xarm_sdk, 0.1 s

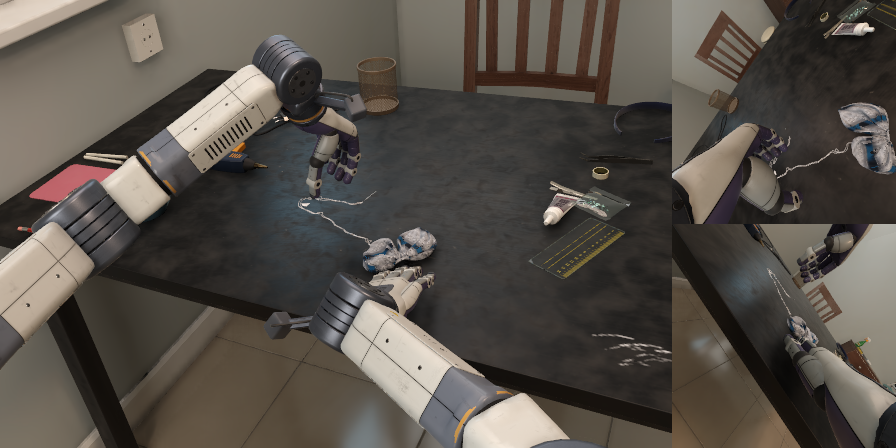R 608 175 719, 28 -5 -96, 76 62 19, 30, tips 55 104 75, 27 144 96, 4 154 102, -18 145 97, -40 122 87. L 707 398 839, -20 9 -98, -96 -20 17, 59, tips 15 -10 125, 21 -84 126, 4 -84 125, -13 -84 121, -27 -87 109. Base. Camera 148 -318 1371, 51 65 -56, 74 -67 -11
right.set_servo_cartesian([608.5, 174.8, 718.9, 169.0, 12.4, 127.1])
right.set_gripper_position(267)
right.move_thumb(55.3, 103.9, 74.7)
right.move_index(26.8, 144.1, 96.0)
right.move_middle(4.0, 153.9, 101.8)
right.move_ring(-17.8, 144.5, 97.4)
right.move_little(-39.8, 121.6, 87.0)
left.set_servo_cartesian([706.8, 398.0, 839.1, 169.9, 7.4, -79.8])
left.set_gripper_position(521)
left.move_thumb(14.9, -9.9, 124.6)
left.move_index(20.9, -84.0, 125.6)
left.move_middle(4.3, -83.5, 125.1)
left.move_ring(-12.6, -84.3, 121.4)
left.move_little(-27.4, -86.6, 109.3)
base.move(0.0, 0.0, 0.0)

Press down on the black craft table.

right.set_servo_cartesian([618.9, 182.0, 718.9, 169.1, 12.5, 127.2])
right.set_gripper_position(261)
right.move_thumb(55.4, 104.3, 75.0)
right.move_index(27.0, 143.1, 97.2)
right.move_middle(4.1, 153.9, 101.8)
right.move_ring(-17.8, 144.5, 97.3)
right.move_little(-40.3, 123.8, 83.9)
left.set_servo_cartesian([703.8, 419.8, 832.2, 169.4, 9.6, -70.4])
left.set_gripper_position(522)
left.move_thumb(15.0, -10.6, 124.6)
left.move_index(20.9, -84.5, 125.6)
left.move_middle(4.3, -83.2, 125.1)
left.move_ring(-12.6, -83.8, 121.4)
left.move_little(-27.3, -86.2, 109.3)
base.move(0.1, -0.1, 0.0)
